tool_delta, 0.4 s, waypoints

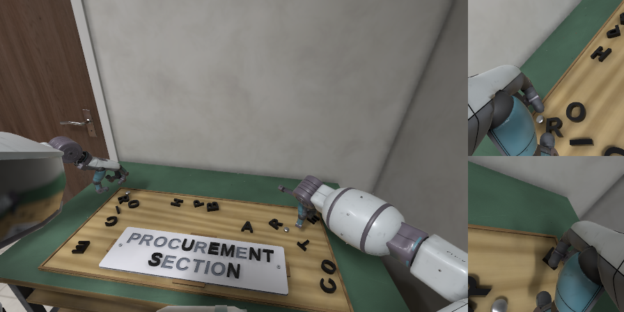R 325 632 668, -1 100 -1, 65 1 76, 29, tips 24 24 134, 25 92 135, 9 54 92. L -503 573 766, 0 100 0, -54 0 -84, 23, tips 24 -28 134, 25 -88 135, 9 -54 93. Base. Camera 689, 2 46 89, 100 -5 0

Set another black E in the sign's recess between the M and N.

R488581513499500525501t500500500i500500500m500500500 L500500500500500500500t500501500i500500500m500500500 B500500500
